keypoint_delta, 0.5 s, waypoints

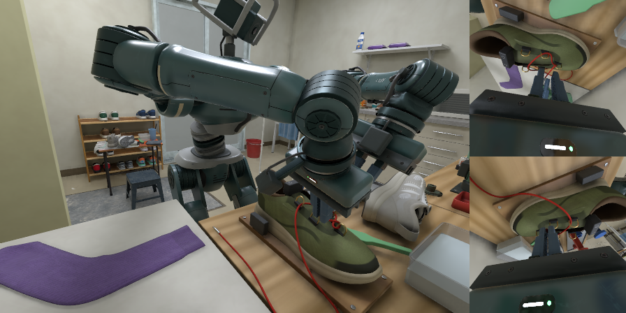R 159 202 331, 27 88 40, -54 -20 81, 5. L 213 176 361, -43 90 -5, 55 21 -81, 16. Base. Camera 1129, 1 31 95, 100 -5 0

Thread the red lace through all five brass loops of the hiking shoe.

R470532500495496513500496505 L473517496498500508499498508 B499500500
